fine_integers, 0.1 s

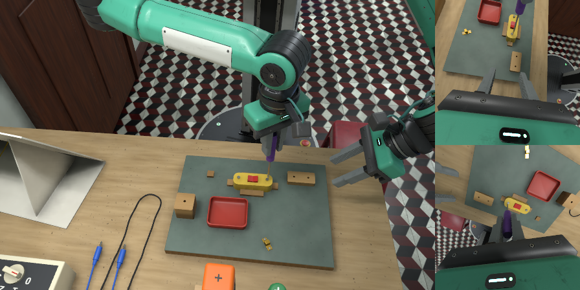R 545 156 160, 0 0 -100, 71 -70 0, 16. L 519 293 102, 14 -65 -75, -98 -21 0, 48. Camera 993 222 700, -59 -24 -77, -33 94 -4
54528,15578,16027,28942,12147,-22,1595,51872,29337,10203,20097,-16203,7614,4819

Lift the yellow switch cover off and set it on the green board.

54573,15551,15968,28841,12400,-72,28,51871,29332,10197,20102,-16204,7608,4819
